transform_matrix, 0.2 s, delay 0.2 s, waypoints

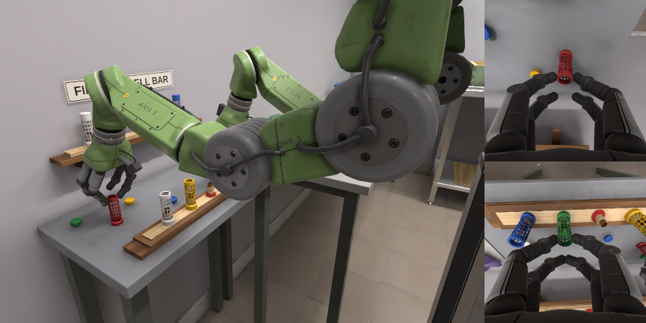R 485 -75 904, 34 4 -94, -2 100 4, 17, tips 18 -17 145, 18 17 147, -18 5 143, -18 -6 143. L 613 197 877, 34 0 -94, -1 100 0, 22, tips 19 18 147, 18 -20 146, -18 -19 146, -18 20 146. Base. Camera 29 509 1191, 51 -77 -38, -83 -55 -1
right matrix: -0.941 -0.018 0.339 0.485 -0.004 0.999 0.039 -0.075 -0.340 0.035 -0.940 0.904; gripper: 0.017; thumb: 0.018 -0.017 0.145; index: 0.018 0.017 0.147; middle: -0.018 0.005 0.143; ring: -0.018 -0.006 0.143
left matrix: -0.939 -0.013 0.344 0.613 -0.013 1.000 0.004 0.197 -0.344 -0.001 -0.939 0.877; gripper: 0.022; thumb: 0.019 0.018 0.147; index: 0.018 -0.020 0.146; middle: -0.018 -0.019 0.146; ring: -0.018 0.020 0.146
base: 0.000 0.000 0.000

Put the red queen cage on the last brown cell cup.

right matrix: -0.940 -0.018 0.340 0.485 -0.007 0.999 0.031 -0.074 -0.341 0.027 -0.940 0.902; gripper: 0.018; thumb: 0.018 -0.018 0.144; index: 0.018 0.017 0.146; middle: -0.018 0.006 0.142; ring: -0.018 -0.006 0.142
left gripper: 0.002; thumb: 0.019 0.005 0.142; index: 0.018 -0.001 0.139; middle: -0.018 0.000 0.139; ring: -0.018 0.001 0.139
